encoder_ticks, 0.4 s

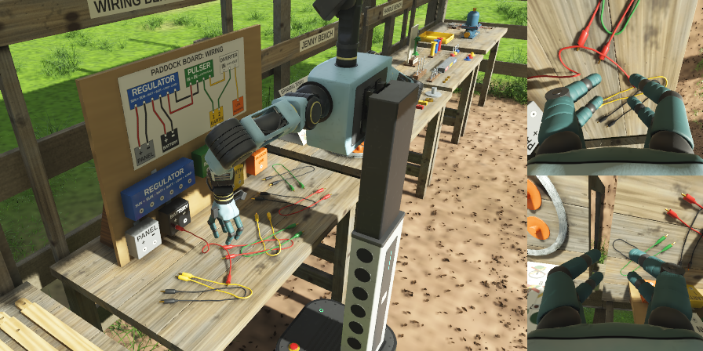R joints -41 51 36 133 61 -97 -85, 296 -400 239, 7 2 -100, -17 99 0, 36, tips 19 -26 131, 19 26 131, -19 26 131, -19 -26 131. L joints -6 96 -42 130 59 -51 40, 259 356 130, 0 0 -100, -99 16 0, 36, tips 19 26 131, 19 -26 131, -19 -26 131, -19 26 131. Torso joints 859. Base. Camera -492 1227 992, 50 -72 -49, -83 -56 -2
1586,2628,2462,3565,2745,939,1086,36,19,-26,131,19,26,131,-19,26,131,-19,-26,131,1978,3140,1572,3526,2721,1469,2506,36,19,26,131,19,-26,131,-19,-26,131,-19,26,131,859,0,0,2048

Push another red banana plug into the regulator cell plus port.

1586,2628,2462,3565,2746,939,1086,36,19,-26,131,19,26,131,-19,26,131,-19,-26,131,1961,3147,1483,3466,2669,1578,2918,36,19,26,131,19,-25,131,-19,-26,131,-19,26,131,859,0,0,2048
